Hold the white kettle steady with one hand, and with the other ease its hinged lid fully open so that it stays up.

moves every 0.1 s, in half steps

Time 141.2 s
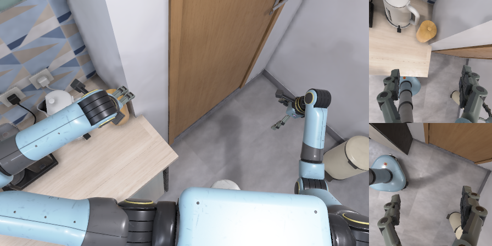C567 R615761370477596516543496590104e622734286 L459693340496591542565470570104e400644265

hold
L499504503498496496500
L498510510498490492496
L495518516497484486500
L493524522494478480494e497534511
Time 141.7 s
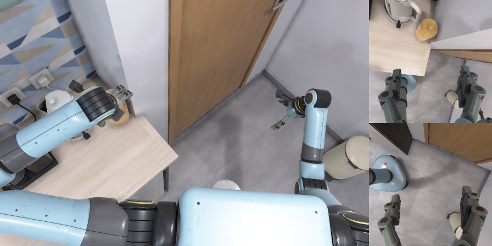C567 R615761370477596516543496590104e622734286 L459696343500592540556467576098e400646266

L493528526494474476500e497508508
L493528526494472476500e499498507
L498528526494472476497e500510504
L496530527494472476495e500514504
L494530528496472475500e498512505
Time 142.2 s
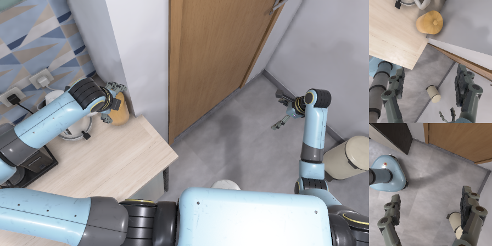C567 R615761370477596516543496590104e622734286 L457704350511593536525462589092e399649268

L493528526497472477497e497514504
L493528526497472477500e500514504
L495528525496472475497e500512504
L495528525496472475500e496516502
L493528526496474475500e496516502
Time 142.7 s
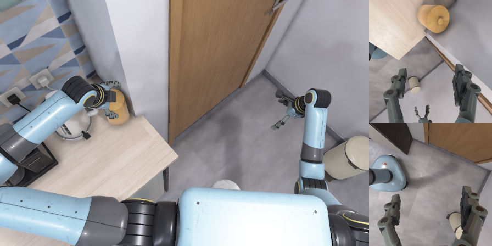C567 R615761370477596516543496590104e622734286 L455712357522590537492464593086e399652269

L490528525499474476500e498552501
L492526524499472476495e498588496
L494526523498472474500e501556497
L493530522498472474497e500514500
L493528522499472476500e500488500
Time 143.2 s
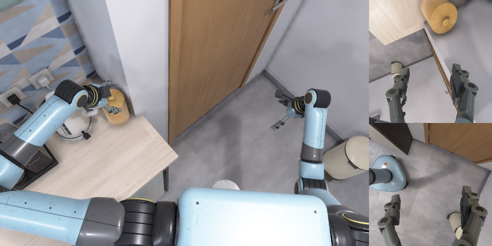C567 R614761370477596516543496590104e622734286 L453720364533585542460472587078e399664268

R502498499 L491524522501472475500e499488503
L491524522501474475500e501488497
L490524521501474475495e500492500
L489526519501472475500e500486504
L489522519501472475497e499498498
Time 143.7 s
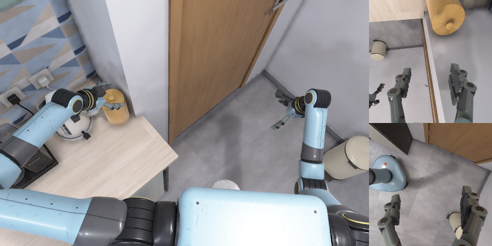C567 R615760370477596516543496590104e622734286 L450727369540576551434485573071e399661269

L489522517501472475500e499510494
L488522515502472474500e500522491
L484522513503474476500e500520491
L485522510502474474495e501522488
L485520510502472474500e501526488
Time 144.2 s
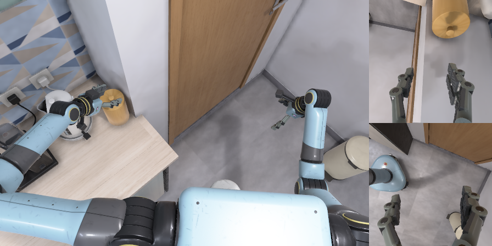C567 R615761370477596516543496590104e622734286 L446733373542565563416503554065e399667266

L487520509502472474500e502528486
L486518507503474476500e502528486
L482518505505474475495e503528483
L481516503504474473500e503526483
L482518500502474474500e504528482
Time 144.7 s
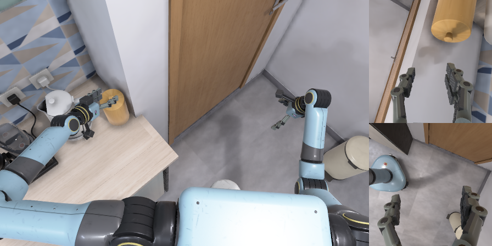C567 R615761370477596516543496590104e622734286 L442738375539552576408523532060e400675262

L482516500505472475500
L479514499505472475500
L479514498504474473500
L479514498504474473500
L478514496504474473500
